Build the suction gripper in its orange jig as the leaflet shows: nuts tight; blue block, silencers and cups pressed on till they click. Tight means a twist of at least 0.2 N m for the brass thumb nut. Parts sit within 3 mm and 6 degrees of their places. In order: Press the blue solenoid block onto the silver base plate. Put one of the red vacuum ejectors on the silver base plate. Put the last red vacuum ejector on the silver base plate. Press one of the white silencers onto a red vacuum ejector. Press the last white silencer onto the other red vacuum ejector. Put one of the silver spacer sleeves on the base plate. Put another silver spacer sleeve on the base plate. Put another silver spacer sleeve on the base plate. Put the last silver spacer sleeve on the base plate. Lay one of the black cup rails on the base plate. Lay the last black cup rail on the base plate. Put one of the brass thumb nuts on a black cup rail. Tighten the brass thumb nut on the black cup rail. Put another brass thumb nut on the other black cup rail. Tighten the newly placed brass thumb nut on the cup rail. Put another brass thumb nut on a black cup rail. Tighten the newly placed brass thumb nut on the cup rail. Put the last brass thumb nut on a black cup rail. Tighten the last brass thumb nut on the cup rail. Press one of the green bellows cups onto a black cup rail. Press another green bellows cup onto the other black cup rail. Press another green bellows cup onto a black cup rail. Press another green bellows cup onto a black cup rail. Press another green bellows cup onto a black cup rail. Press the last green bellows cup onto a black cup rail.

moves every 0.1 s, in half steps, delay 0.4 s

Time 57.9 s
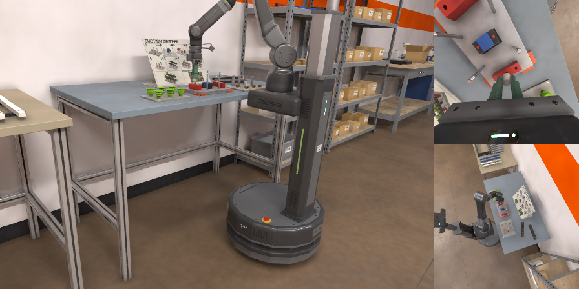C519 R473557674500600500530500405016e532427662

R502516501
R502518501
hold
hold
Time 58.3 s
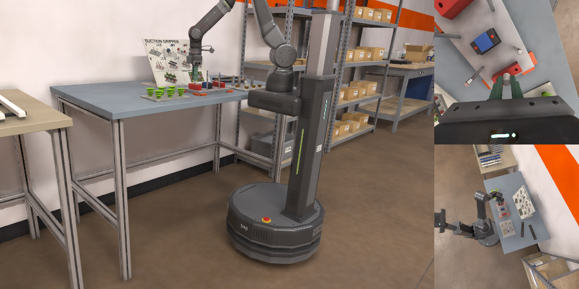C519 R473559674500600500530500405016e530428661

R502508501
R503500499
R503498499
hold
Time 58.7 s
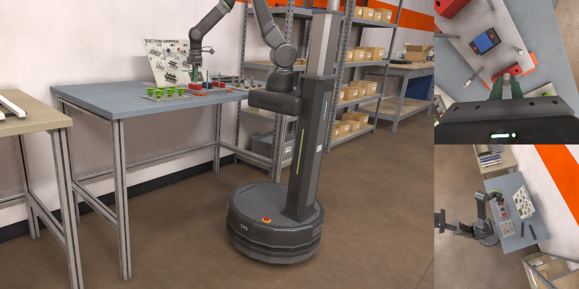C519 R473560674500600500530500405016e529429661

hold
R504498502500500500515
hold
hold
R502498501
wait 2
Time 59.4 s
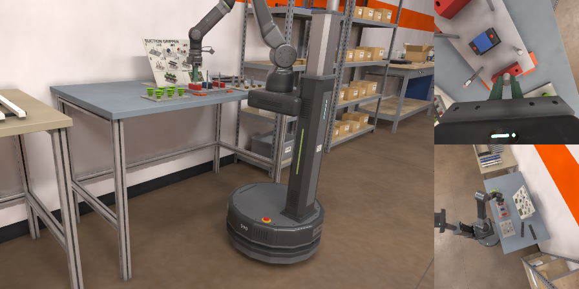C519 R473560674500600500530500405016e529429661

R502486501
R502462501
R508452506500504500500
R518460513500508500500
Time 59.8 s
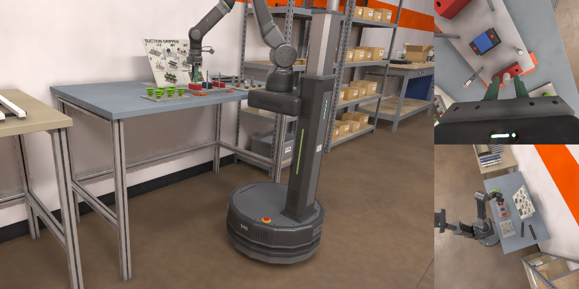C519 R473560674500600500530500405031e529429661

R530476526500516500500
R543488539500522500500
R558494554500530500500
R570498566500536500500
